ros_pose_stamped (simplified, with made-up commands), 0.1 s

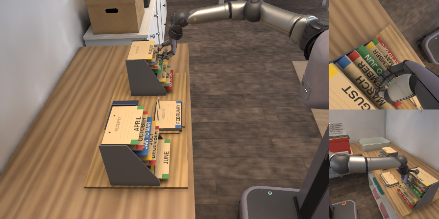R 657 -381 945, 88 8 -47, -47 -4 -88, 10, tips 13 28 104, 20 50 105, 5 51 105, -8 33 55. Base. Camera 433 758 1561, 15 -76 -64, -99 -14 -6
pose: {position: {x: 0.6572, y: -0.3812, z: 0.9451}, orientation: {x: -0.633, y: 0.579, z: -0.346, w: 0.380}}
gripper: {position: 0.0100}
thumb: {thumb_x: 0.0129, thumb_y: 0.0281, thumb_z: 0.1040}
index: {index_x: 0.0203, index_y: 0.0503, index_z: 0.1051}
middle: {middle_x: 0.0050, middle_y: 0.0510, middle_z: 0.1052}
ring: {ring_x: -0.0080, ring_y: 0.0335, ring_z: 0.0554}
base: {forward: 0.0000, left: 0.0000, turn_left: 0.000}

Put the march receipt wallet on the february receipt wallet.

pose: {position: {x: 0.6650, y: -0.3809, z: 0.9440}, orientation: {x: -0.636, y: 0.574, z: -0.348, w: 0.381}}
gripper: {position: 0.0102}
thumb: {thumb_x: 0.0129, thumb_y: 0.0279, thumb_z: 0.1041}
index: {index_x: 0.0203, index_y: 0.0504, index_z: 0.1051}
middle: {middle_x: 0.0051, middle_y: 0.0508, middle_z: 0.1052}
ring: {ring_x: -0.0081, ring_y: 0.0337, ring_z: 0.0548}
base: {forward: 0.0002, left: 0.0000, turn_left: 0.000}
